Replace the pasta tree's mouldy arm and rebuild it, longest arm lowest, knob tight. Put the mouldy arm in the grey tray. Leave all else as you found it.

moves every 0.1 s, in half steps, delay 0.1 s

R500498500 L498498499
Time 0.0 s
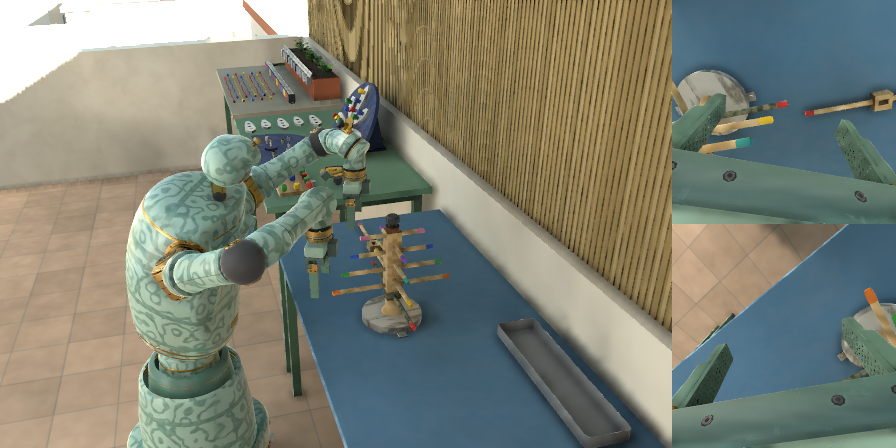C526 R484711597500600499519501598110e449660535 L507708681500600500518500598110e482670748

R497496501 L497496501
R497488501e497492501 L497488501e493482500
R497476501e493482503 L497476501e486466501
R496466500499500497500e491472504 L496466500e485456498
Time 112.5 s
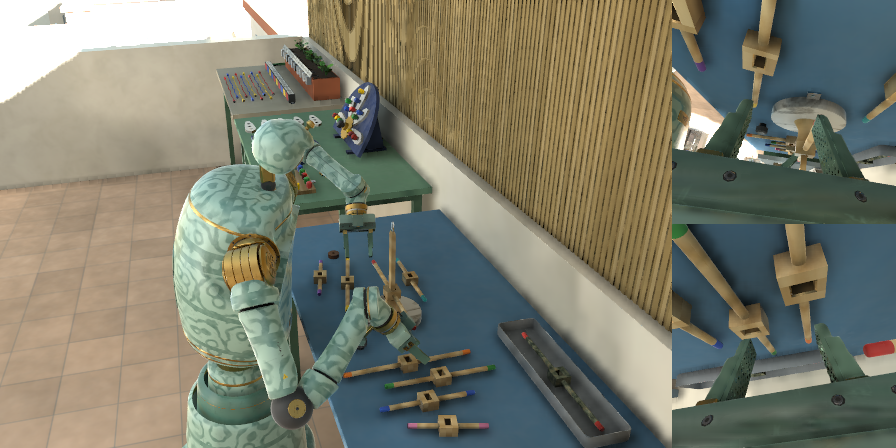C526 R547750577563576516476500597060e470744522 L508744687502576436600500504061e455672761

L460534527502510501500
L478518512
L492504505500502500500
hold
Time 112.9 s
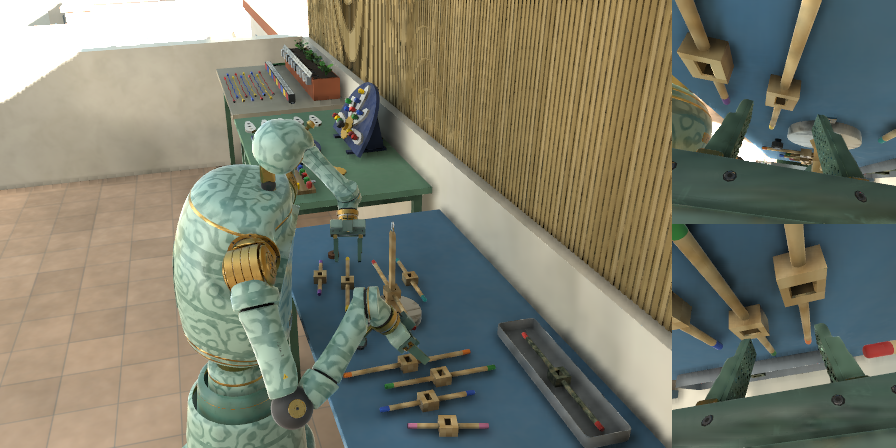C526 R547750577563576516476500597060e470744522 L501750692499577436600500498061e451667760

hold
hold
hold
L498500499
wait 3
R501500498 L500500500
hold
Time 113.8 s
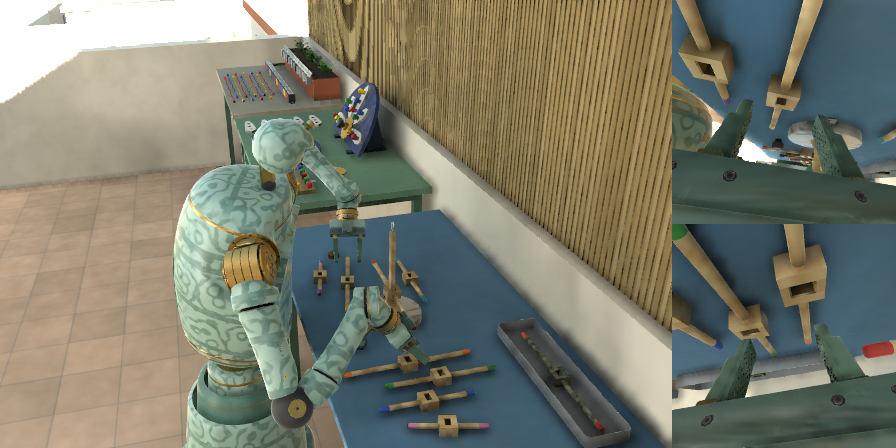C526 R547750577563576516476500597060e470744522 L501750692499577436600500498061e451667760

R498500499e490492501 Le501504503
Re485484502 L500500500e502504504
R497500501e483478501 Le502502504
R499502502502500501500e481476500 L498502499e503502502
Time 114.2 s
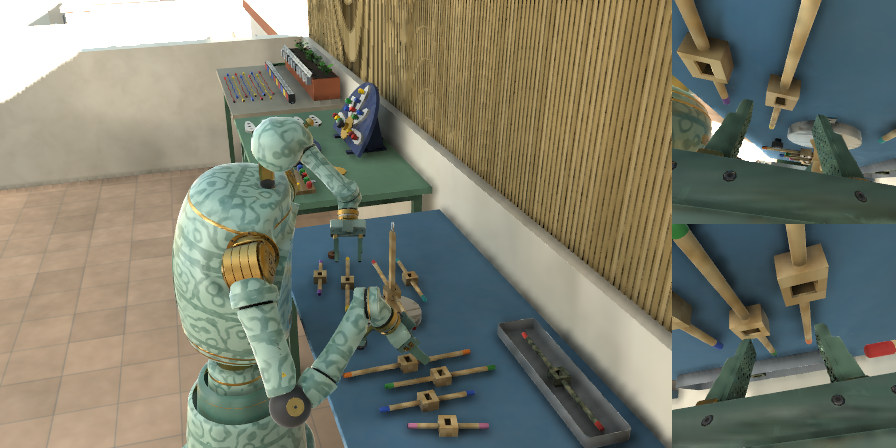C526 R547750577563576516476500597060e468742522 L502750692499577436600500498061e451668761

R500502500e481472500 Le503500502
Re478470501 L497502501e503500502
Re478466501 Le502498501
Re477462503 Le503498499
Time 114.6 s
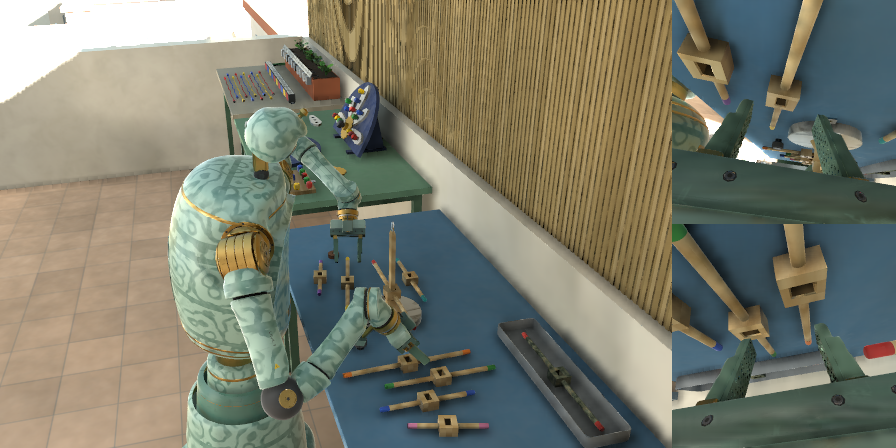C526 R547750577562576516476500597060e464737523 L501750692498577436600500498061e452668761

Re479462504 Le503498499
Re482462503 Le504496498
R497502501e482462503 Le502494497
R497500501e483462504 L499500502e502494497
